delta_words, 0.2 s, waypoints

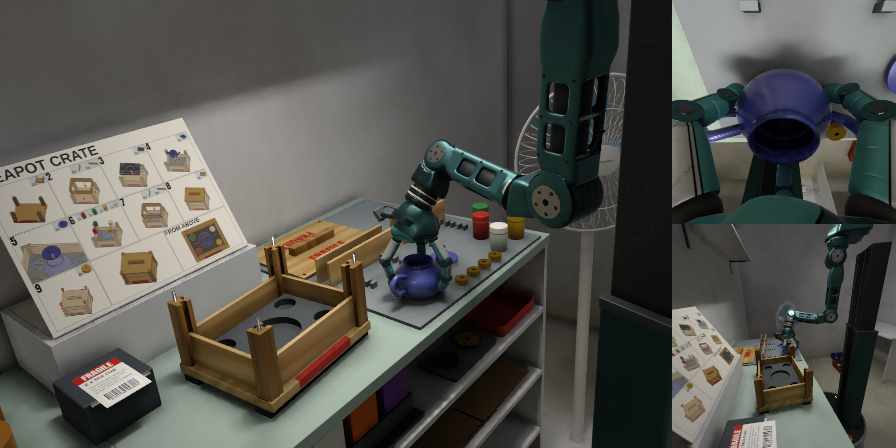R 107 572 1096, 0 100 -1, 96 0 29, 92, tips 0 -55 153, 47 27 152, -47 27 152. Base. Camera 619, -4 37 93, 99 11 0

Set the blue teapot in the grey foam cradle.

R left 34 up 57 near 2 tipaway 0 close 15t500527495i461477487m540476486 B500500500
